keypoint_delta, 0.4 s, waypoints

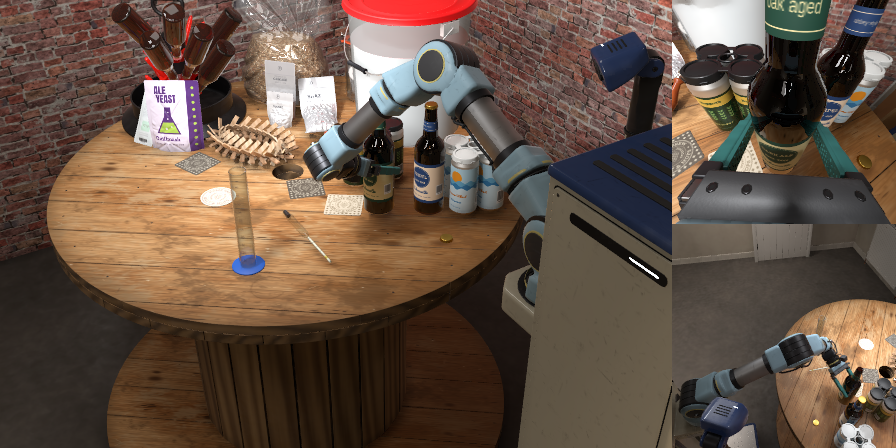R 69 1003 1733, 54 46 70, 78 2 -62, 73. Camera 1136, -2 56 83, 100 4 0

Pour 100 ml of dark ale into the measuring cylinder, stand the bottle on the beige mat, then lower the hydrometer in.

R440456487483495503472514523
